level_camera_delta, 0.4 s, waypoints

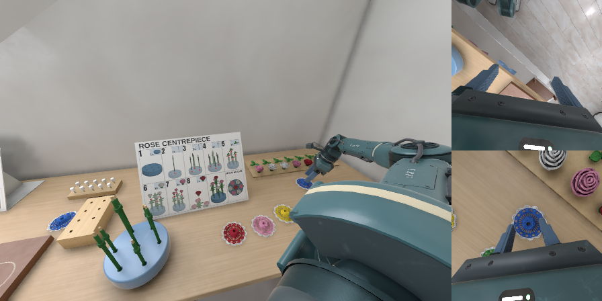R 399 473 573, -31 94 16, 46 0 89, 50. L -453 287 -89, 0 100 0, -73 0 -68, 110. Base. Head -43 30. Camera 521, 0 50 87, 100 0 0

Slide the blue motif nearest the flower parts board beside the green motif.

R498531501500500500500 L500500500 B500500500 E500500
